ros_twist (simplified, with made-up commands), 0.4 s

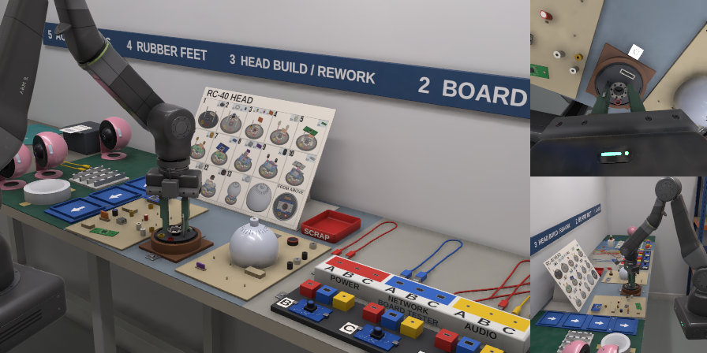R 398 -225 54, 0 0 -100, 37 -93 0, 31. Base. Camera -630 -959 596, 84 43 -33, 45 -89 1

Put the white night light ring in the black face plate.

twist: {linear: {x: 0.003, y: -0.001, z: -0.005}, angular: {x: 0.00, y: 0.00, z: 0.15}}
gripper: {position: 0.028}
cmd_vel: {linear: {x: 0.000, y: 0.000}, angular: {z: 0.000}}
